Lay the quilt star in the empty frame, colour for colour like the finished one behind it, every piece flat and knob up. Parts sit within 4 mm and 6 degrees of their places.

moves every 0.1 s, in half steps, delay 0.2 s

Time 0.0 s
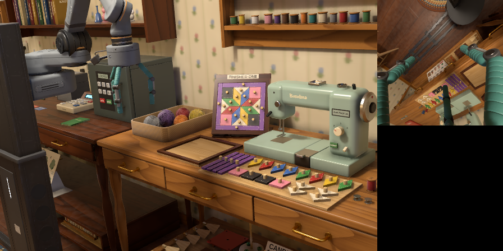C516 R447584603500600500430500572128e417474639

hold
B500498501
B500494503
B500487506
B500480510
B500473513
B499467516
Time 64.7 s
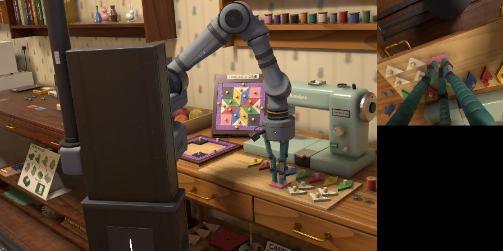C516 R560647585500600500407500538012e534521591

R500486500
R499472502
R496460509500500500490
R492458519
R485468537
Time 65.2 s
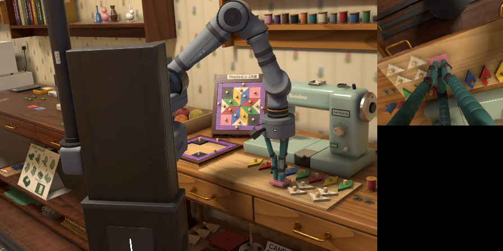C516 R560643585500600500407500538011e530517592

R478482557
R469492580500502500500
R463498596
R459502604
R459500606
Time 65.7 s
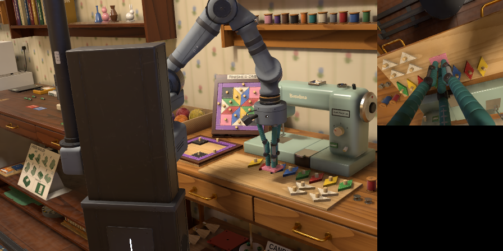C516 R554637600500600500408500539011e522513604

R461500603
R461500603
R461500603
R459500604
R459500604502502501500
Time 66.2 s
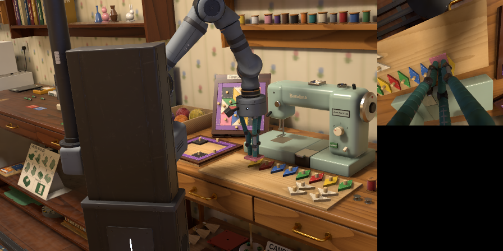C516 R543637628500600500408500539011e512513622

R459500604
R459500604
R461500605
R461500605502500499500
R460500601
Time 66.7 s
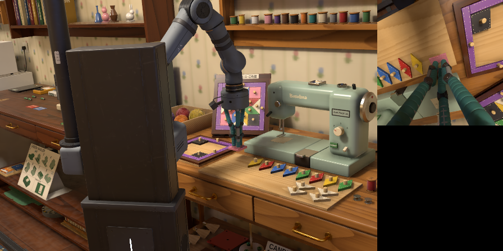C516 R531637656500600500408500540011e502516638

R464500590
R471500578
R478504559
R486510541
R492514525502502499500
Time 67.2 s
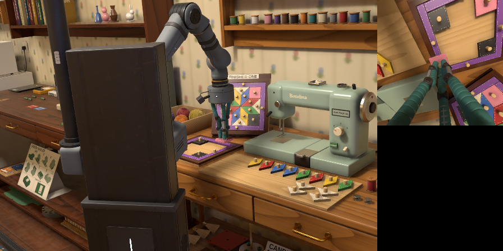C516 R522637680500600499408500540011e495521650

R497516513
R499512504
R500506500
hold
R500500500
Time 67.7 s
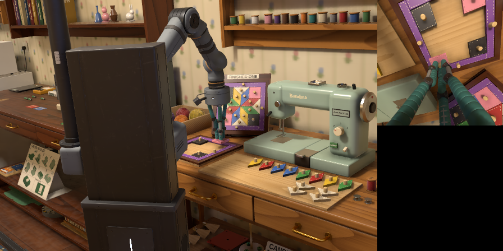C516 R520641685500600500409500541011e495524653

hold
hold
R500512500
R500524500500502500500
R500526500e502518508
R500520500e500518506
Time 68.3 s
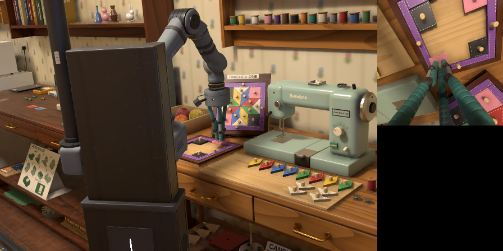C516 R520643685500600500409500541011e496525654

R500516500
R500514500500500500511
hold
hold
hold
